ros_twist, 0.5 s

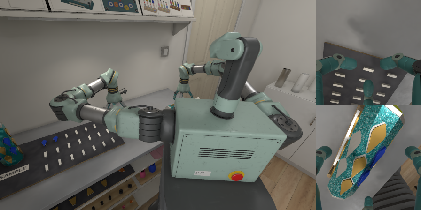R 575 22 117, -5 -4 -100, -77 -64 7, 138, tips 0 -77 146, 67 39 147, -67 39 147. L 399 459 116, 0 0 -100, -8 -100 0, 43, tips 0 30 132, 26 -15 132, -25 -15 133. Base. Camera -335 196 659, 84 0 -54, 3 -100 5

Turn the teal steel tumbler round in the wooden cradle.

right_twist: {linear: {x: 0.005, y: 0.001, z: -0.091}, angular: {x: 0.00, y: 0.01, z: 0.00}}
right_gripper: {position: 0.106}
right_thumb: {thumb_x: 0.000, thumb_y: 0.028, thumb_z: 0.000}
right_index: {index_x: -0.033, index_y: -0.020, index_z: 0.002}
right_middle: {middle_x: 0.034, middle_y: -0.021, middle_z: 0.002}
left_twist: {linear: {x: -0.109, y: 0.224, z: -0.030}, angular: {x: 0.01, y: 0.00, z: 0.45}}
left_gripper: {position: 0.044}
left_thumb: {thumb_x: 0.000, thumb_y: 0.000, thumb_z: 0.000}
left_index: {index_x: 0.000, index_y: 0.000, index_z: 0.000}
left_middle: {middle_x: 0.000, middle_y: 0.000, middle_z: 0.000}
cmd_vel: {linear: {x: 0.000, y: 0.000}, angular: {z: 0.000}}
